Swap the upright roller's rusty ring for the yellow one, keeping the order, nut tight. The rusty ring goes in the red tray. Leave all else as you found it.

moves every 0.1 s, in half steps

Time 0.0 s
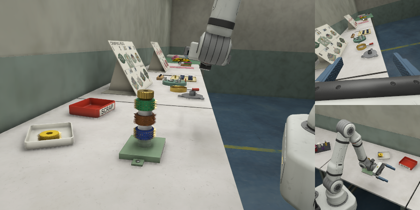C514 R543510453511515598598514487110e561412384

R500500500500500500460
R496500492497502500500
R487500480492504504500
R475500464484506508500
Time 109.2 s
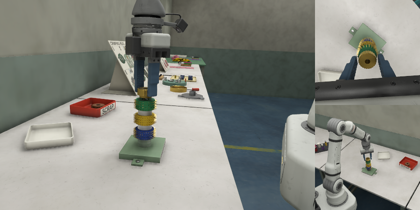C514 R496528382500600500566500425045e566408371

R500498500500384500500
R500500500500384500500
R500500500500386500500
R500500500500386500500
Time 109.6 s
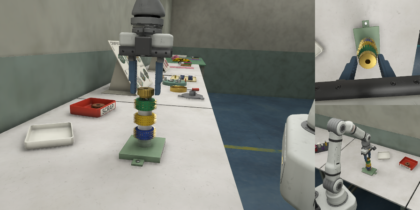C514 R496528382500600500600500495045e566408371

R500500500500384500500
R500500500499384502500
R500500500499384502500
R502498501500388500500
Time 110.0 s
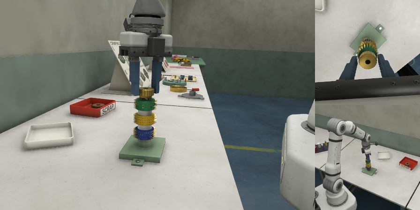C514 R496528382500600500572500569045e566408371

R503498500500406500500
R500498500500428500500
R500500500500460500500
R500500500500484500500
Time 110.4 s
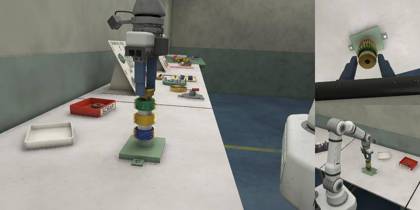C514 R496528382500600500537500593045e566408371

hold
hold
R500500500500500500460
R500500500500500500460
R500500500500500500460
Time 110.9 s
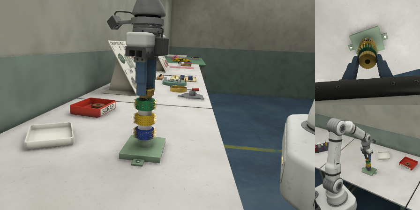C514 R496528382500600500537500593036e566408371

R500500500500500500464
R500500500500508500500
R500500500500542500500
R500500500500580500500
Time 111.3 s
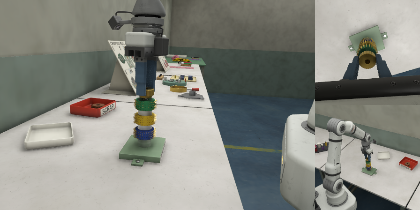C514 R496528382500600500546500589035e566408371

R500500500500604500500
R500500500500612500500
R500500500500616500500
R500500500500616500500
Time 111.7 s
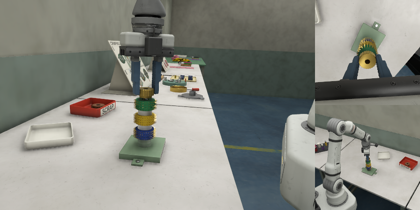C514 R496528382500600500595500532035e566408371

R500500500501616498500
R500500500501614498500
R500500500500614500500
R500500500500616500500
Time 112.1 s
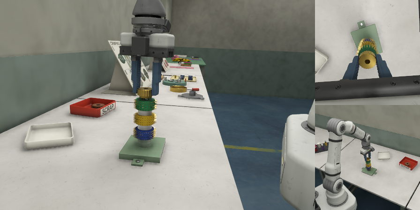C514 R496528382500600500589500455035e567408371

R500500500501616498500
R500500500500616497500
R500500500498616499500
R500500500500616500500
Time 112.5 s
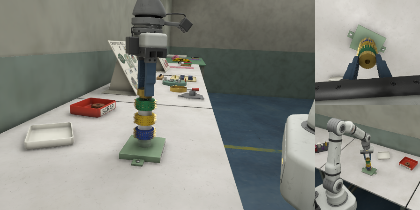C514 R496528382499600500529500404035e566408371

R500500500500616497500
R500500500498616499500
R500500500500616500500
R500500500500614500500
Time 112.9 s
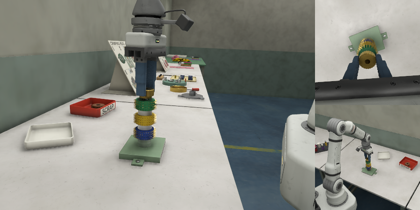C514 R496528382500600500450500413035e566408371

R500500500500614500500
R500500500500616500500
R500500500500616500500
R500500500500616500500
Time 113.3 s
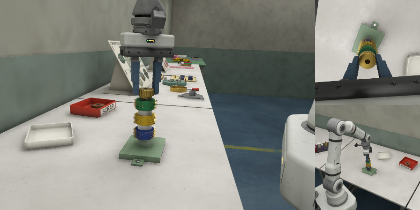C514 R496528382500600500403500475035e566408371

R500500500500616500500
R500500500500616500500
R500500500500614500500
R500500500500614500500
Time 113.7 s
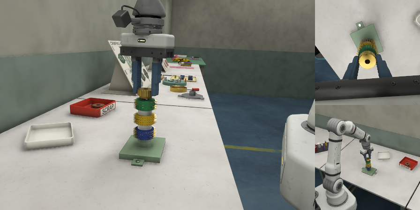C514 R496528382500600500415500553035e566408371

R500500500500616500500
R500500500500612500500
R500500500500596500500
R500500500500572500500
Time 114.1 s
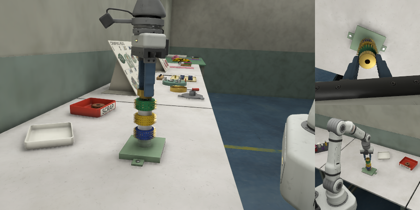C514 R496528382500600500474500597035e566408371

R500500500500542500500
hold
hold
hold
R500500500498500499510
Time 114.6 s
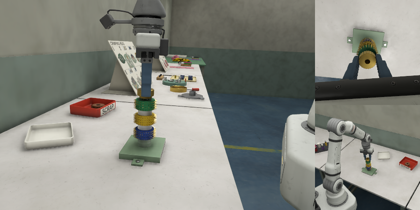C514 R496528382500600500493500600035e566408371

R500500500498500499509
hold
hold
hold
hold
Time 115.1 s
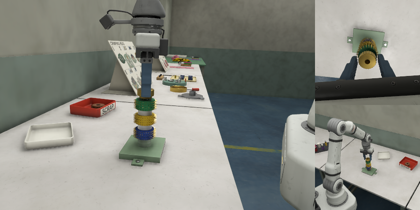C514 R496528382500600500493500600044e566408372

R500498500500478500500
R500498500500438500500
R500500500500404500500
R500500500499390502500
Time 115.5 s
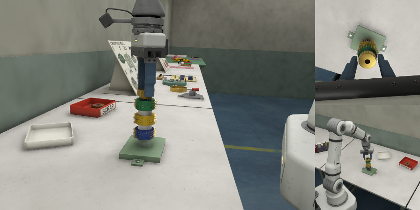C514 R496528382500600500457500590044e566408372

R500500500499386502500
R500498500500384500500
R500500500500384500500
R500500500500384500500
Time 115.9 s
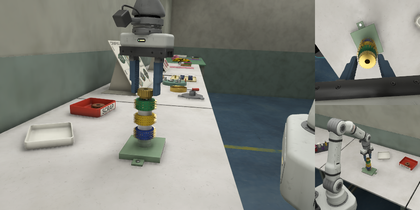C514 R496528382500600500405500532044e566408371

R500500500499386502500
R501500498499386502500
R500500500500384500500
R500500500500384500500
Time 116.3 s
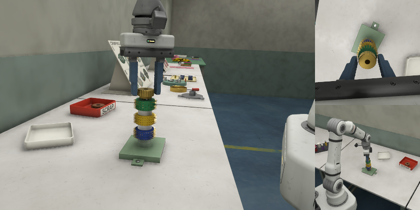C514 R496528382500600500411500454044e566408371

R500500500500384500500
R500500500500386500500
R500498500500384500500
R500498500500384500500
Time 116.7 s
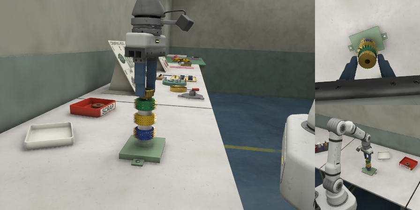C514 R496528382500600500471500404044e566408371

R500500500500384500500
R500500500500386500500
R500500500500386500500
R500500500500384500500
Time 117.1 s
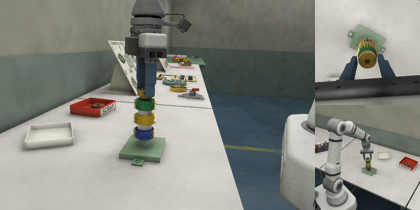C514 R496528382500600500549500413044e566408371

R500500500500384500500
R500500500500384500500
R500500500499384502500
R503500500499384502500
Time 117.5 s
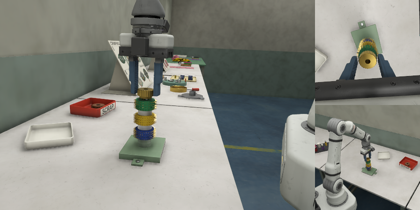C514 R496528382500600500597500476044e566408371

R502498501500386500500
R500498500500386500500
R498500499500384500500
R500500500500384500500
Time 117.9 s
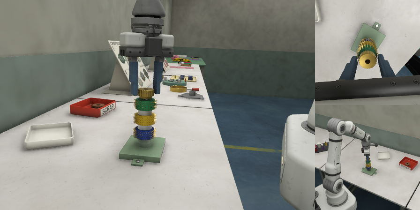C514 R496528382500600500585500553044e566408371

R500500500500396500500
R500500500500416500500
R500500500500444500500
R500500500500472500500
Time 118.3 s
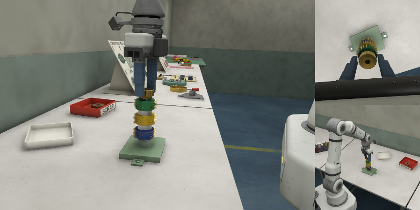C514 R496528382500600500540500592044e566408371

hold
hold
R500498500500502500460
R500498500500502500460
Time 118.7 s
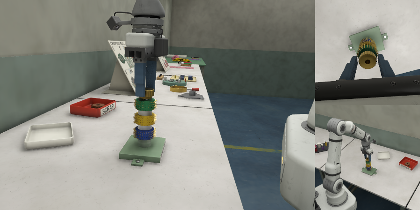C514 R496528382500600500537500593044e566408371

R500500500500500500460
hold
R501500498499500502464
hold
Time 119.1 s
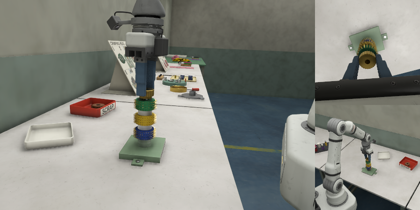C514 R496528382500600500537500593036e566408371

R501500498500508500500
R501500498498542499500
R501500498498580499500
R501500498500604500500
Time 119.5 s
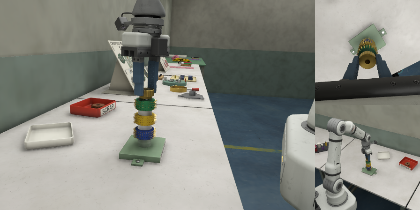C514 R496528382500600500568500574035e566408371

R501500498500612500500
R501500498498614499500
R501500498498616499500
R501500498500616500500
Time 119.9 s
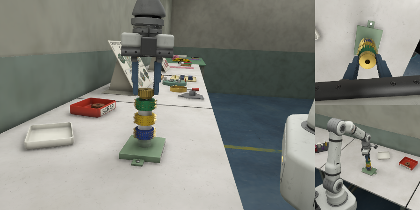C514 R496528382500600500600500503035e566408371

R500500497500616500500
R500500497500616500500
R498500499500616500500
R498500499500616500500
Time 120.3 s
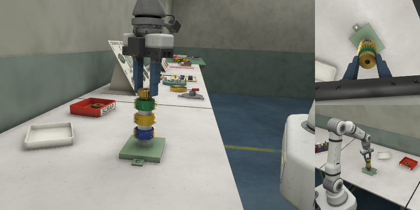C514 R496528382500600500571500430035e566408371

R498500499500616500500
R498500499500616500500
R498500499500616500500
R498500499500614500500
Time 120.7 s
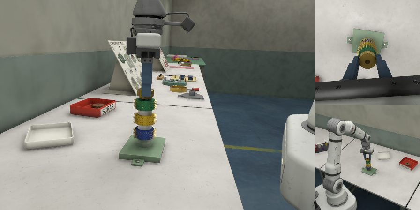C514 R497528382500600500499500400035e566408371

R498500499500614500500
R498500499500616500500
R498500499500616500500
R500500500500616500500
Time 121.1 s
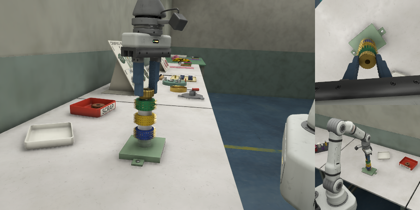C514 R496528382500600500427500432035e566408371

R499500502500616500500
R499500502498616499500
R500500500498616499500
R500500500501616498500
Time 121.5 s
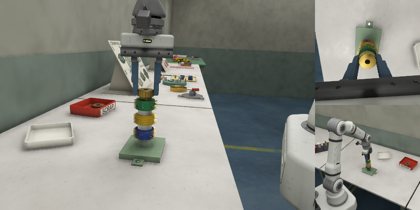C514 R496528382500600500400500506035e566408372

R500500500501614498500
R500500500501614498500
R500500500501616498500
R500500500501616498500
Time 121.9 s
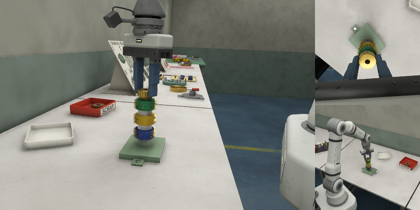C514 R496529382500600500435500576035e566408371

R500500500498612499500
R500500500498596499500
R500500500498572499500
R500500500498540499500
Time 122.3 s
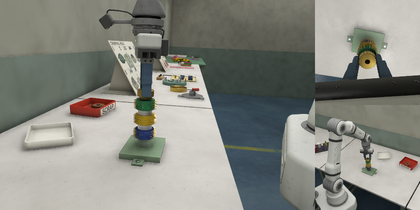C514 R496529382500600500489500599035e566408371

R500500500498516499500
hold
hold
R501500498498500499510
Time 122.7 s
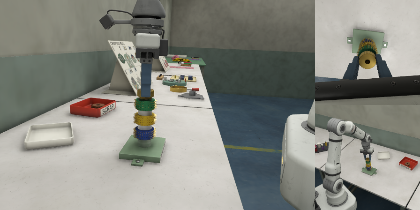C514 R496529382500600500493500600035e566408371

R501500498498500499509
hold
hold
R500500500500492500500
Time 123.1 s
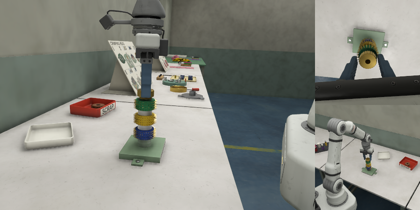C514 R496529382500600500492500600044e566408371

R500500500500458500500
R500500500500420500500
R502500501500396500500
R502500501500388500500
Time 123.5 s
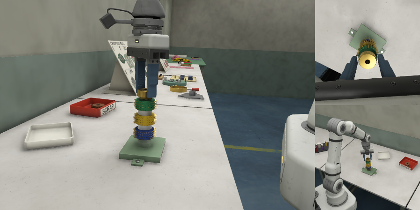C514 R496529382500600500441500581044e566408371

R500498500499386502500
R500498500499384502500
R500500500500384500500
R500500500500384500500
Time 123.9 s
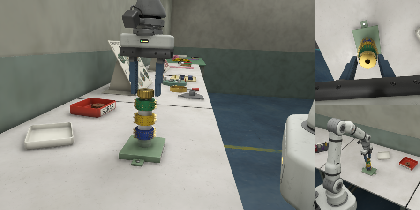C514 R496529382500600500401500513044e566408371

R500500500500384500500
R500500500500384500500
R500500500500386500500
R500500500500386500500
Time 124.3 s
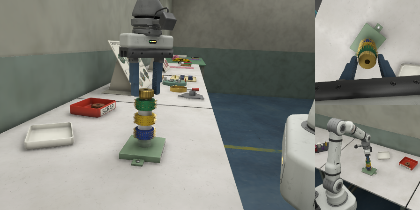C514 R496529382500600500422500438044e566408371

R500500500500384500500
R500498500500384500500
R500498500500384500500
R500500500500386500500
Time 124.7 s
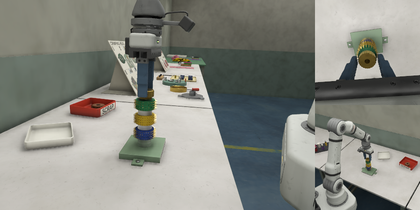C514 R496529382500600500491500400044e566408371

R500500500500384500500
R500500500500384500500
R500500500500384500500
R502500501500386500500
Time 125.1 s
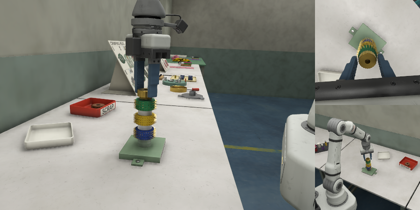C514 R496529382500600500566500425044e566408371

R500500500500386500500
R500500500500384500500
R500500500500384500500
R500500500500384500500
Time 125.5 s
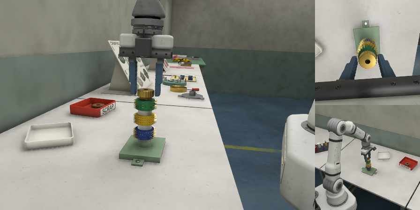C514 R496529382500600500600500495044e566408371

R500498500500386500500
R500498500500384500500
R501500498500384500500
R500500500498388499500
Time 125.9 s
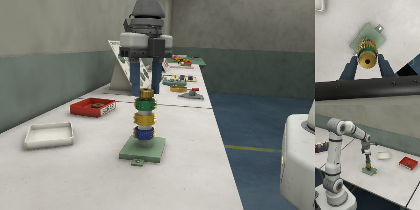C514 R496529382500600500572500569044e566408371

R500500500498406499500
R500500500499428502500
R500500500499460502500
R500498500500484500500
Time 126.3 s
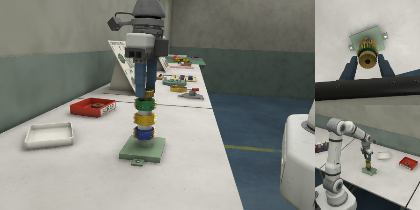C514 R496529382500600500537500593044e566408372

hold
hold
hold
R500500500500500500460
R500500500500500500460
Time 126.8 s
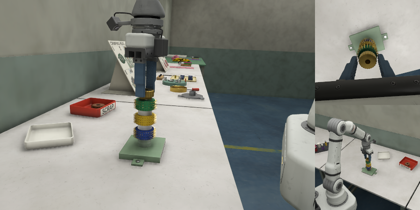C514 R496529382500600500537500593044e566408371

R500500500500500500460
R502500501500500500460
R501500498500500500490
R501500498500500500490
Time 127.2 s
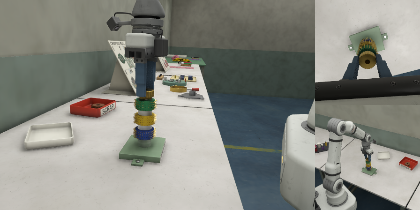C514 R496529382500600500537500593036e566408372

R501500498500522500490
R501500498500562500500
R501500498500596500500
R501500498500612500500
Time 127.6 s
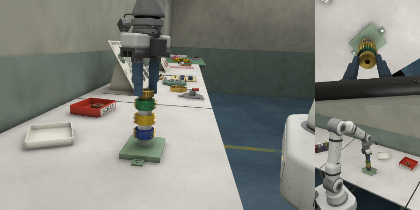C514 R496529382500600500574500567036e566408372

R501500498500616500500
R501500498500616500500
R501500498500616500500
R501500498501616498500
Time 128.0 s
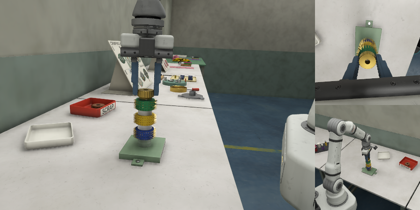C514 R496529382500600500600500494036e566408372

R500500497501618498500
R500500497501618498500
R498500499501616498500
R498500499501616498500
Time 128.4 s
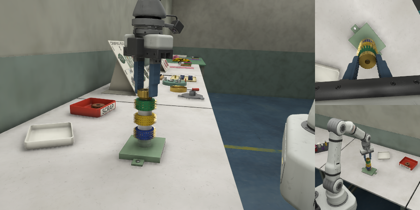C514 R496529382500600500564500424036e566408371

R498500499500616500500
R498500499498618499500
R498500499498616499500
R498500499498616499500
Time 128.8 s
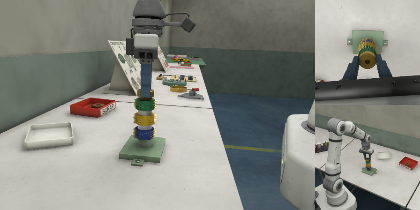C514 R497529382500600500489500401036e566408371

R498500499498616499500
R498500499500616500500
R500500500500616500500
R500500500500616500500
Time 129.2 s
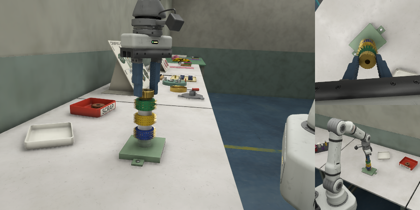C514 R496529382500600500421500439036e566408371

R500500500500616500500
R500500500500616500500
R500500500500616500500
R500500500500616500500
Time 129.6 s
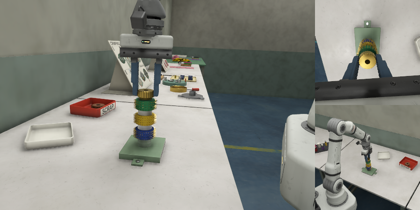C514 R496529382500600500401500516036e566408371

R500500500500614500500
R500500500500614500500
R500500500500616500500
R500500500500616500500
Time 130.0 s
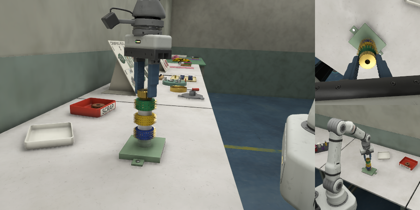C514 R496529382500600500443500582036e566408371

R500500500500604500500
R500500500500586500500
R500500500500558500500
hold
